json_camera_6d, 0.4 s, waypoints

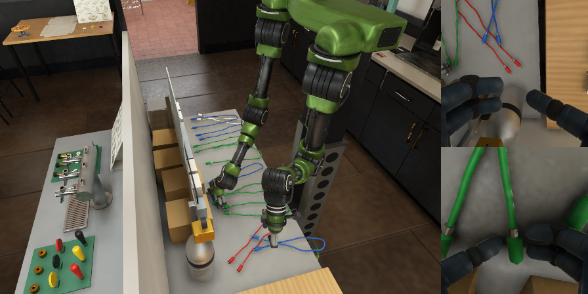R -25 298 1517, -7 79 61, 59 53 -61, 23, tips 0 -21 130, 12 19 131, -12 19 131. L 168 297 986, -2 62 78, 5 78 -62, 23, tips 0 20 129, 12 -19 131, -12 -19 130. Base. Camera 1229, -2 -75 -66
{"right": {"position": [-0.025, 0.298, 1.517], "rotation": [0.804, -0.316, 0.503, 0.590, 0.526, -0.613], "gripper": 0.023, "thumb": [0.000, -0.021, 0.130], "index": [0.012, 0.019, 0.131], "middle": [-0.012, 0.019, 0.131]}, "left": {"position": [0.168, 0.297, 0.986], "rotation": [0.999, -0.025, 0.047, 0.049, 0.782, -0.621], "gripper": 0.023, "thumb": [0.000, 0.020, 0.129], "index": [0.012, -0.019, 0.131], "middle": [-0.012, -0.019, 0.130]}, "base": [0.000, 0.000, 0.000]}

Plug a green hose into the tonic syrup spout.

{"right": {"position": [-0.024, 0.300, 1.520], "rotation": [0.804, -0.317, 0.503, 0.590, 0.527, -0.611], "gripper": 0.013, "thumb": [0.000, -0.016, 0.129], "index": [0.012, 0.014, 0.130], "middle": [-0.012, 0.014, 0.131]}, "left": {"position": [0.168, 0.297, 0.986], "rotation": [0.999, -0.024, 0.048, 0.049, 0.782, -0.622], "gripper": 0.023, "thumb": [0.000, 0.021, 0.130], "index": [0.012, -0.020, 0.130], "middle": [-0.012, -0.020, 0.130]}, "base": [0.000, 0.000, 0.000]}
